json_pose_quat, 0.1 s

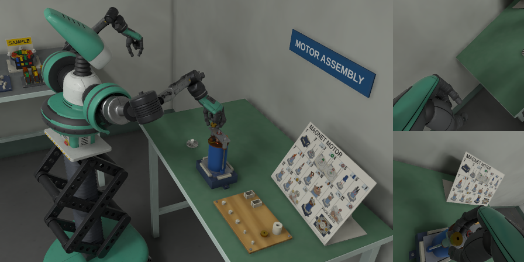R 402 -423 236, -1 0 -100, 54 -84 -1, 27, tips 15 26 125, 23 68 126, 6 68 125, -10 42 62, -22 40 57. L 410 183 338, -1 0 -100, -91 42 1, 8, tips 15 -31 124, 15 -63 126, 7 -44 74, -10 -40 66, -22 -39 59. Base. Camera -630 -1512 1161, 55 64 -54, 77 -64 3
{"right": {"position": [0.402, -0.423, 0.236], "rotation": [0.003, -0.959, -0.284, 0.004], "gripper": 0.027, "thumb": [0.015, 0.026, 0.125], "index": [0.023, 0.068, 0.126], "middle": [0.006, 0.068, 0.125], "ring": [-0.010, 0.042, 0.062], "little": [-0.022, 0.040, 0.057]}, "left": {"position": [0.410, 0.183, 0.338], "rotation": [0.003, 0.540, -0.841, -0.003], "gripper": 0.008, "thumb": [0.015, -0.031, 0.124], "index": [0.015, -0.063, 0.126], "middle": [0.007, -0.044, 0.074], "ring": [-0.010, -0.040, 0.066], "little": [-0.022, -0.039, 0.059]}, "base": [0.000, 0.000, 0.000]}

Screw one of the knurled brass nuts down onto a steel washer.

{"right": {"position": [0.402, -0.421, 0.237], "rotation": [-0.002, -0.866, -0.500, 0.003], "middle": [0.007, 0.068, 0.125], "ring": [-0.010, 0.042, 0.064], "little": [-0.022, 0.041, 0.058]}, "left": {"rotation": [0.003, 0.541, -0.841, -0.003], "gripper": 0.007, "index": [0.015, -0.062, 0.125], "little": [-0.021, -0.039, 0.059]}}
